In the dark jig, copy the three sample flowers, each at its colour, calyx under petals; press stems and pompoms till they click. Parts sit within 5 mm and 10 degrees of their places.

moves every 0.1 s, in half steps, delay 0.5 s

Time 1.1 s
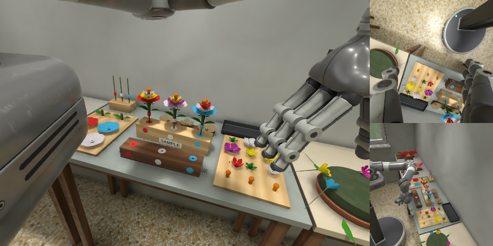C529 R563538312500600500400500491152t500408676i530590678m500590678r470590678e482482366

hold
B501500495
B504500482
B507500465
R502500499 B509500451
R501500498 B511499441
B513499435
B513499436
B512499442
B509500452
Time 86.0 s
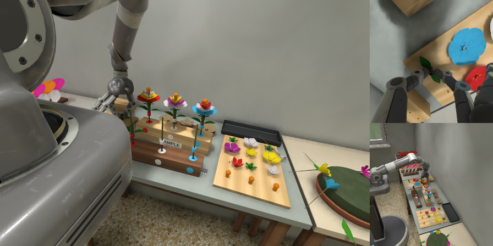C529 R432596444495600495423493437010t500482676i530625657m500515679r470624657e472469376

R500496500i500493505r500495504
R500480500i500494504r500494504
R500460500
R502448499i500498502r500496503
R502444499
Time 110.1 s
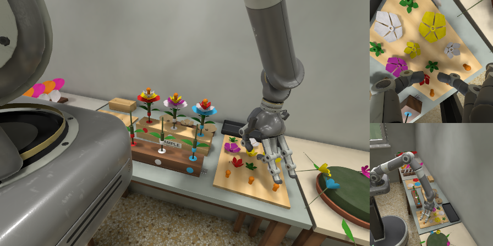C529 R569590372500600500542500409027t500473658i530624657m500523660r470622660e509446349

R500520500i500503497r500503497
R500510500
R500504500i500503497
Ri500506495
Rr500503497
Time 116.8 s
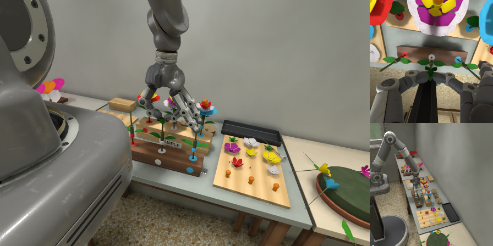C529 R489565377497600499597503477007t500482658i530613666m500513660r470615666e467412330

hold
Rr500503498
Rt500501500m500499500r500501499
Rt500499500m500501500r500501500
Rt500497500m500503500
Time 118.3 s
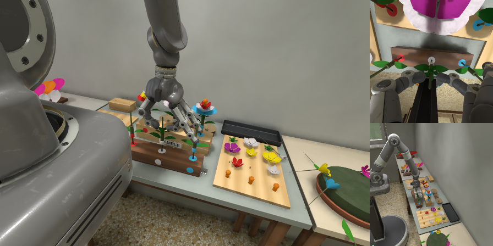C529 R489573376497600499597502477024t500475658i530621660m500522660r470617664e469416337

R508420504499492498500r500503497
R519418511499490498500r500504496
R534422518499488498500
R558440528499486498500r500503497
R577460539499484498500r500503497
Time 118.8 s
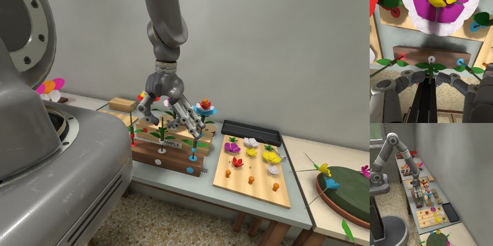C529 R489568377497600499598502478026t500474658i530625657m500524660r470619662e468413333

R589484546499484498500
R592500546501484497500r500503497
R593508548499484496500
R593510548499484496500r500503497
R595512547502482496500r500506494
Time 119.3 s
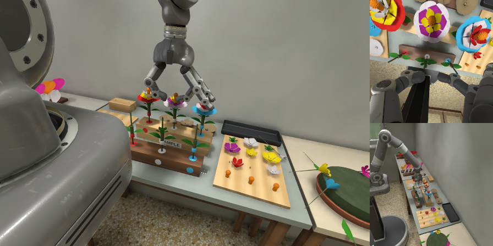C529 R497547381499600500599501489026t500474658i530625657m500524660r470621661e466407320

R595512547502482496500
R592510546502484496500
R592512546502484496500
R591522545502482496500
R587536543502482496500
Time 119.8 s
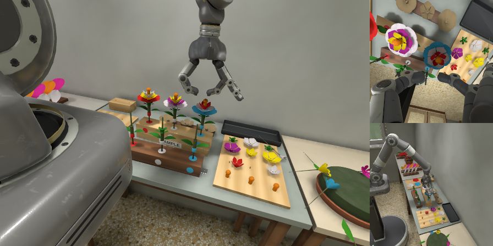C529 R522546394501600498600499505026t500474658i530625657m500524660r470618663e477415332

R574558537505484497500
R557578531505486497500
R535594520502486496500
R517602510502486496500e535556520
R505598504505488497500
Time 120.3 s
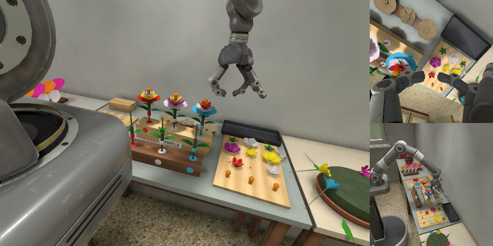C529 R549550407504600500597496522026t500474658i530625657m500524660r470619662e491428344

R500590500505490497500
R497570499503492498500
R497546499
R499522498502498499500
R499510498
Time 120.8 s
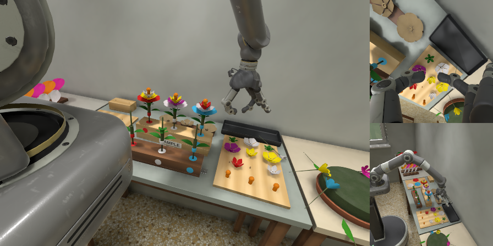C529 R562573414506600501593494536026t500474658i530625657m500524660r470619662e505447353

hold
R498500501
hold
hold
R499514496
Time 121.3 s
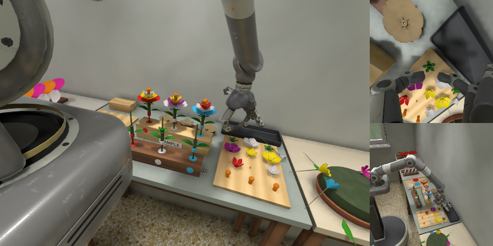C529 R563589414507600504590492542026t500474658i530625657m500524660r470619662e509456355

R502528492
R503538493
R501538497
R499534498
R500526500
R500516500
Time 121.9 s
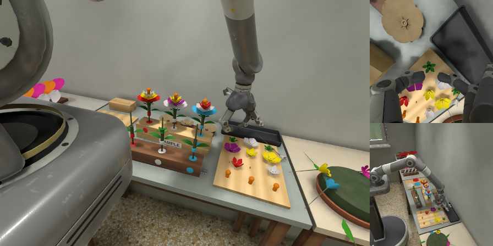C529 R563591414507600504590492542026t500474658i530625657m500524660r470619662e509456356

R500506500
hold
hold
hold
hold
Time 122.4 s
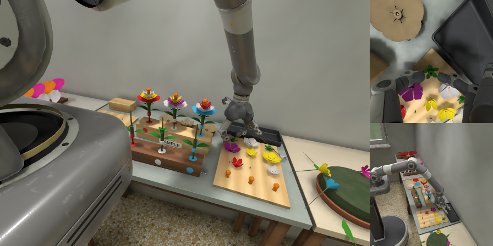C529 R563600413507600504590492542026t500474658i530625657m500524660r470619662e511462357

Rt500505500m500495500
hold
Rm500495500
Rt500504500m500495500
Rm500495500
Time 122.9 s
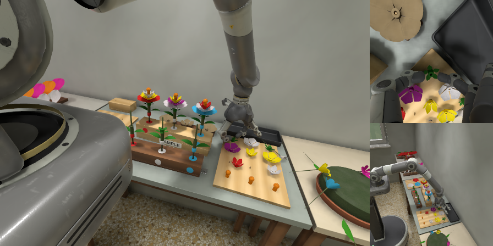C529 R563601413507600504590492542026t500474658i530625657m500524660r470619662e511463357

Rt500503500m500495500
Rt500504500m500495500
Rt500504500m500495500
Rt500504500m500495500
Rt500500499m500498499
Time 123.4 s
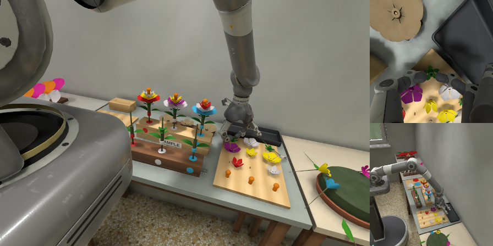C529 R563601413507600504590492542016t500479658i530625657m500518660r470619662e511463357

Rt500501498i500497502m500497497r500503497
Ri500496504r500502499
Ri500496504m500497498r500501499
Ri500494505r500501499
R500490500i500497503r500499501
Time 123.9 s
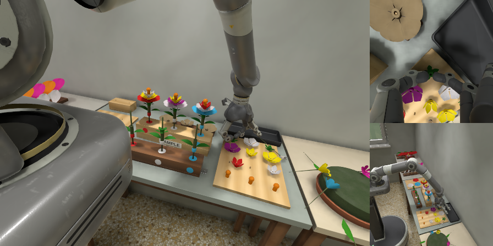C529 R563601413507600504590492542007t500482659i530625657m500513661r470619662e511463357

R500470500r500496503
R500452500r500497502
R500444500r500499500
R499444498498502501500r500498501
R499442498
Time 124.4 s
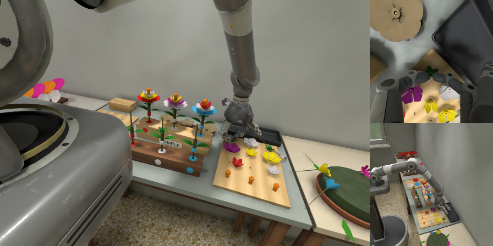C529 R563601413507600504590492542008t500482658i530619662m500513660r470619662e511463357

R497440495500502500500
R494438487
R488436475500502500500
R480436460498504501500
R472442444498504501500
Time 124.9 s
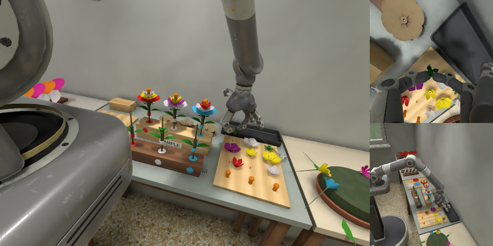C529 R563589413507600504591492541008t500482658i530618663m500513660r470616664e509454355

R462454429
R452462419498504501500
R444466417
R434468424498504501500
R425468432498504501500
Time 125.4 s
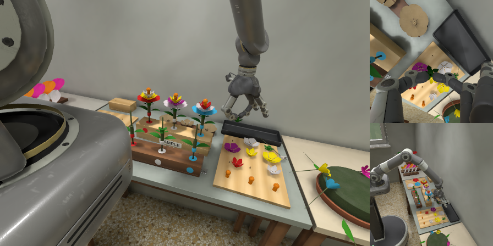C529 R560571407507600504592492539008t500482658i530618663m500513660r470614665e503440348

R417468442498504501500
R411470451498504501500
R410472457
R414476462497502499500
R432494471
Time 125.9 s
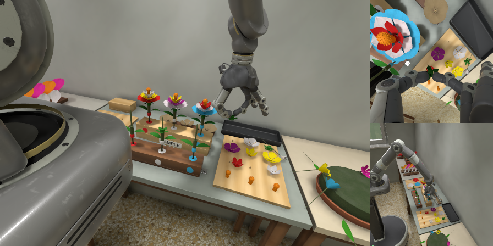C529 R546560386508600504593492536008t500482658i530618663m500513660r470614665e492421333

R462518487498502501500
R488526496
R497516499
R497504499
R499500498
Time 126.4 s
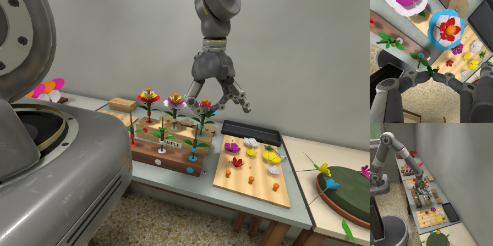C529 R522552372508600504594491533008t500482658i530618663m500513660r470614665e476408319

hold
hold
hold
R500506500497500507500
R501510502493500512500
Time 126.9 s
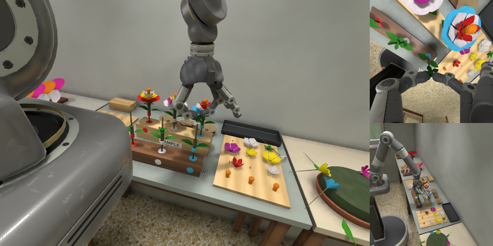C529 R516556370508600503594491532008t500482658i530618663m500513660r470614665e475408320

R502514503496500508500
R501518502
R499522498
R500526500
R500538500
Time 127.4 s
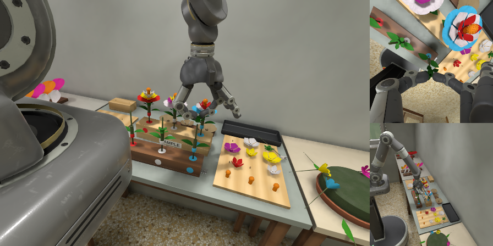C529 R516556370506600502594494533008t500482658i530618663m500513660r470614665e476409321

R500548500
R499548498
R500538500
R500520500
R500506500
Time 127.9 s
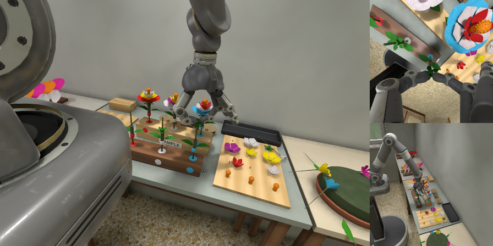C529 R517562370502600500594498533008t500482658i530618663m500513660r470614665e480412326

hold
hold
Rt500501500m500499499
Rt500500499m500499500
Rt500498500m500502500
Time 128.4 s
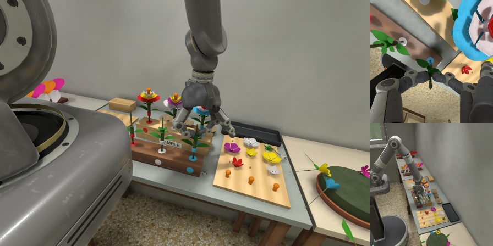C529 R517573370502600500594498533008t500482658i530618663m500513660r470614665e484417333

Rt500497500m500503500
Rt500495500i500501499m500507500r500501499
Rt500493500i500504497m500510500r500506496
Rt500495500i500505496r500508494
Ri500505496r500507494
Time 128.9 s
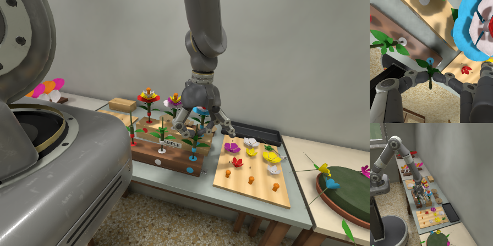C529 R517573370502600500594498533008t500482658i530618663m500513660r470614665e484417333

Ri500503497r500504496
Rr500503497
R500488500
R500468500500496500500i500501499
R502446499500488500500r500501499
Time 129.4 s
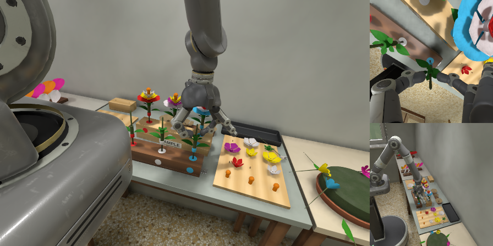C529 R517573370502600500594498533024t500475658i530622659m500523660r470620661e484417333

R502430499500478500500
R513422505500468500500
R529424511500464500500
R551446521500462500500
R573478530500458500500
